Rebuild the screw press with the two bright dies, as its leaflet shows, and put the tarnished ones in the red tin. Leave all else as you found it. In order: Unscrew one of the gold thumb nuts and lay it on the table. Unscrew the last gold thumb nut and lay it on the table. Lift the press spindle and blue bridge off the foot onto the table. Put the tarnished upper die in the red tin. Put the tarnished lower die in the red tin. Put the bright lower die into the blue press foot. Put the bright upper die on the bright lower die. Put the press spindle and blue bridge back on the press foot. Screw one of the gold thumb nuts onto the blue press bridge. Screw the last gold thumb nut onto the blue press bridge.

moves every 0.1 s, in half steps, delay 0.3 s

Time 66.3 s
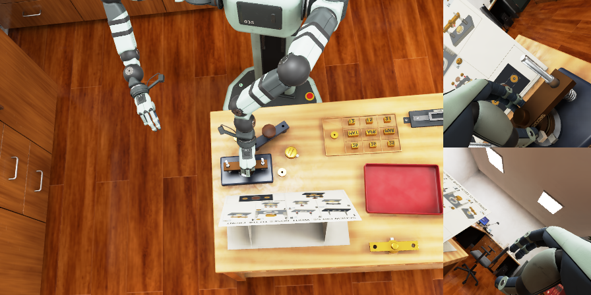C570 R403858397531567432514426434038t512514604i520565605m505565605r492534556e373805499 L478889367500600500496500600030t513484604i520443606m505440605r492466556e519790408

Lt503471490i498518494m499514495r500500498
L503498502r500500498
L503490502r500500498
L503480502
L502470501t503471489m500514494r500500498
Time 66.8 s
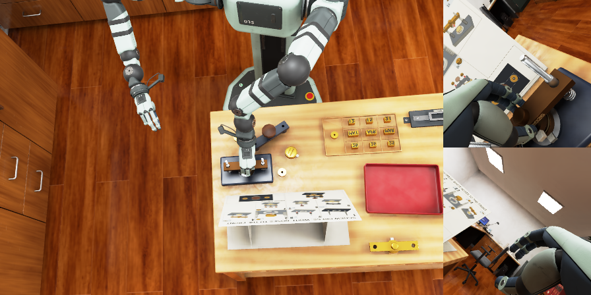C570 R403858397531567432514426434038t512514604i520565605m505565605r492534556e373805499 L478889367500600500496500600025t513481604i520442606m505444605r492466552e519790408

L503466502
L503462502
L502462501r500499498
L502452501
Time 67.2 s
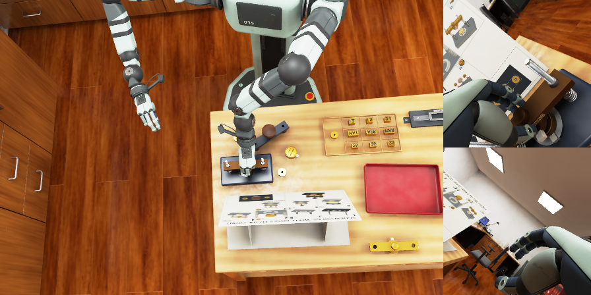C570 R403858397531567432514426434038t512514604i520565605m505565605r492534556e373805499 L478887367500600500496500600024t513481604i520444606m504444605r492466550e519788409

L503442502
L503436502
L505438504500504500500r500499499
L519446501500514500500e540468500
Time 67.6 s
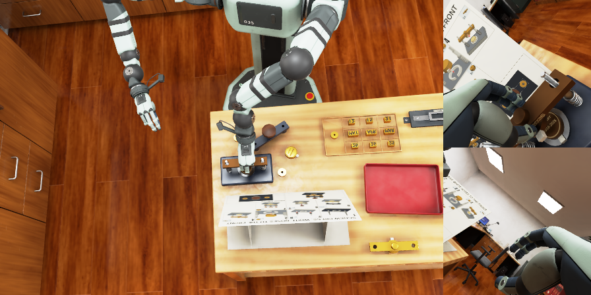C570 R403858397531567432514426434038t512514604i520565605m505565605r492534556e373805499 L478879367500600500496500600024t513481604i521444606m505444605r492465548e521782410

L537454500500524500500e562468494
L564464497500526500500e582466493
L586474494499524502500e598470495
L598486492499520502500
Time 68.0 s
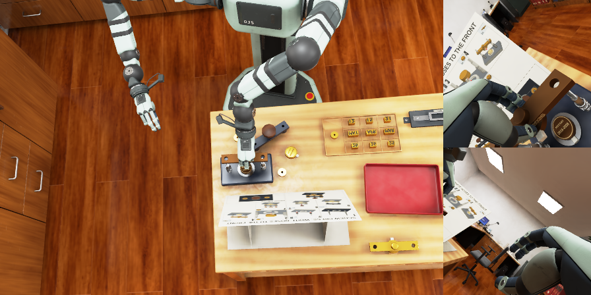C570 R403858397531567432514426434038t512514604i520565605m505565605r492534556e373805499 L479867367500600500501500600024t513480604i521444606m505444605r492464547e527774411

L602492490500514500500
L603498489500510500500
L602502486500506500500
L603506482
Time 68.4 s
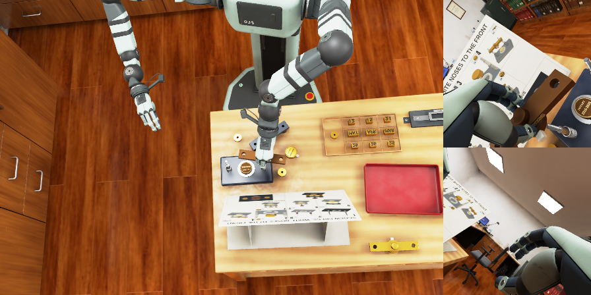C570 R403858397531567432515426434038t512514604i520565605m505565605r492534556e373805498 L496862366500600499519501598024t513480604i521444606m505444605r492464547e548767411

L601510480
L601512480500498500500
L601514478500494500500
L599514476500492500500e569532518
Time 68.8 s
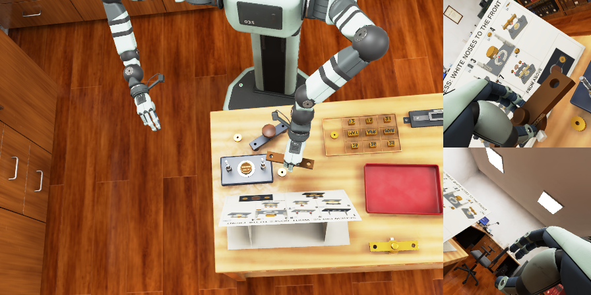C570 R403858397531567432514426434038t512514604i520565605m505565605r492534556e373805499 L519864362500600500524500597024t513480604i521444606m505444605r492464547e570768413

L598516475500490500500e561534518
L598518475500488500500e549530518
L598518475500488500500e540528517
L596520474499486502500e533528512
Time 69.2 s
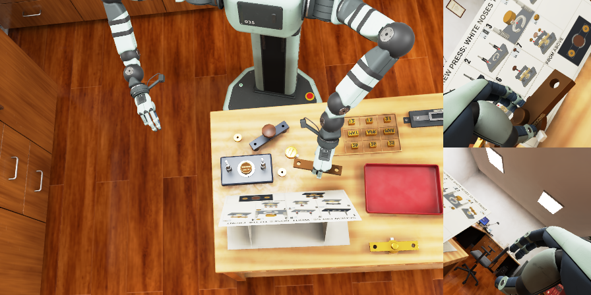C570 R403858397531567432514426434038t512514604i520565605m505565605r492534556e373805498 L541868357500600500520500598024t513480604i521444606m505444605r492464547e587773418

L596522474500484500500
L595522473500484500500
L593522472500482500500
L593524474498480499500
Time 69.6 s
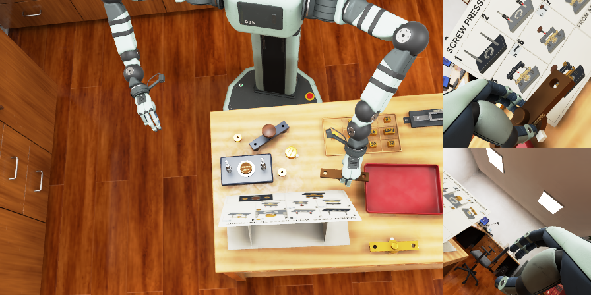C570 R403858397531567432515426434038t512514604i520565605m505565605r492534556e373805499 L563873351499600500511500599024t513480604i521444606m505444605r492464547e597780422

L595524476498480499500
L592524476500480500500m500515493
L585524479499480502500
L572520483498482499500
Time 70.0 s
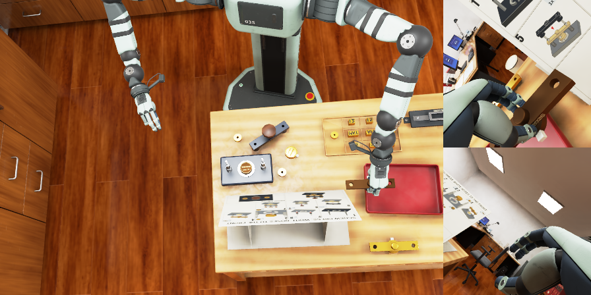C570 R403858397531567432515426434038t512514604i520565605m505565605r492534556e373805498 L584880345500600500497500600024t513480604i521444606m505444605r492464547e600786422

L553512489498488499500
L525502496500494500500
L506496502
hold
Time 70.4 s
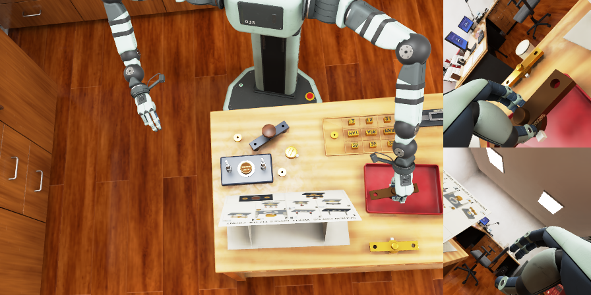C570 R403858397531567432515426434038t512514604i520565605m505565605r492534556e373805498 L603886340500600500482500598024t513481604i521444606m506444605r492464547e600793420

L498492503498500499500
hold
hold
hold
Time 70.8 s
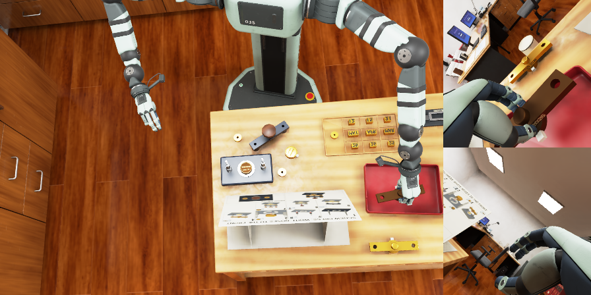C570 R403858397531567432515426434038t512514604i520565605m505565605r492534556e373805498 L607888339500600500480500598024t513481604i521444606m506444605r492464547e600795419

hold
L498492503
L496492505
hold
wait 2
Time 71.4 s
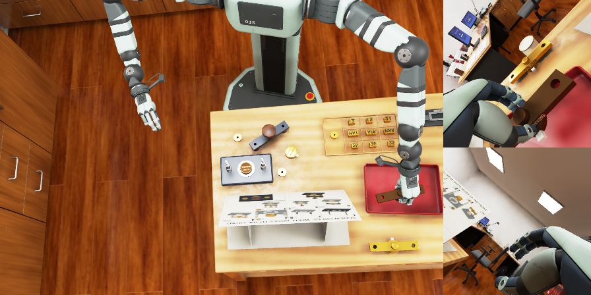C570 R403858397531567432515426434038t512514604i520565605m505565605r492534556e373805498 L607887339500600500480500598024t513481604i521444606m506444605r492464547e600795419

L499514504499498502500
L501534506498496503500
L502544507
L499540504
L499530504
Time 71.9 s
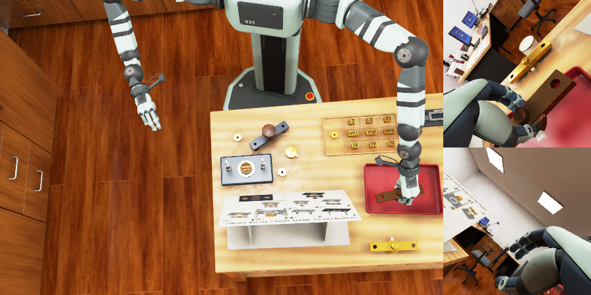C570 R403858397531567432515426434038t512514604i520565605m505565605r492534556e373805498 L607889339500600499479500598024t513481604i521444606m506444605r492464547e600796419

L499520502t503477493i498512497m499511495
L498508503t501492498i499504499m500504498
L499500504t500501500i500499500m500499500
L499500504
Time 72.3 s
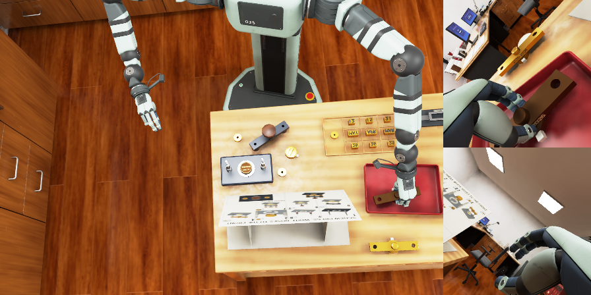C570 R403858397531567432515426434038t512514604i520565605m505565605r492534556e373805498 L607899339499600499478500598024t513481604i521444606m506444605r492464547e598802416

L499502504i500499500
Lt500500499m500499500
Lt500502500i500497500m500497500
Lt500505500i500493499m500493500r500501502
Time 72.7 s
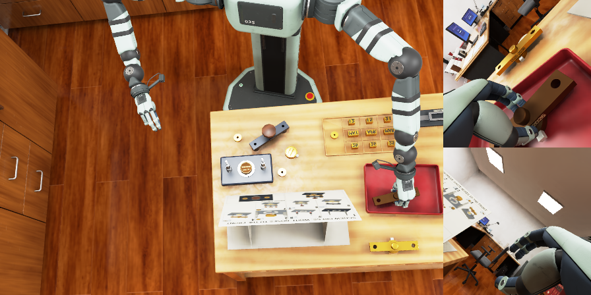C570 R403858397531567432515426434038t512514604i520565605m505565605r492534556e373805498 L607901339499600499478501598028t513483605i521442606m506442605r492464547e598804416

Lt500507500i499491499m500489500r500501504
Lt500504500i499494500m499489500r500500505
Lm499495500r500501505
L502500501m500501500r500501504
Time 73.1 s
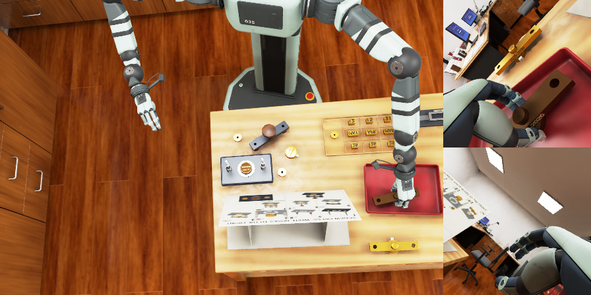C570 R403858397531567432514426434038t512514604i520565605m505565605r492534556e373804498 L607901339499600499478501598035t513486604i521438605m506438605r492465548e598804416

L503500502m500503500r500501503
Lt500499500r500500502
hold
hold
